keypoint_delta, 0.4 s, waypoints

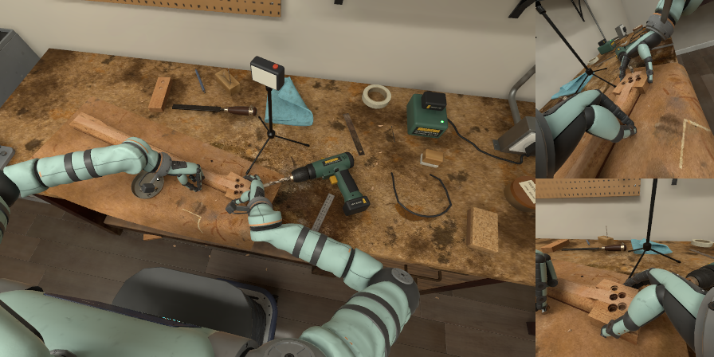R -105 724 332, -64 71 30, 43 0 90, 67, tips 12 -1 105, 18 79 106, 3 78 106. L -232 721 341, 17 95 -27, -89 3 -46, 0, tips 13 -31 104, 14 -41 105, 5 -37 58. Base. Camera 750, -3 89 45, 100 4 0

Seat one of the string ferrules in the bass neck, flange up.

R500500500506499513493499486t500524500i500481500m500490499 L500498500501499500501499500t500497499i500503499m500500500 B500500500
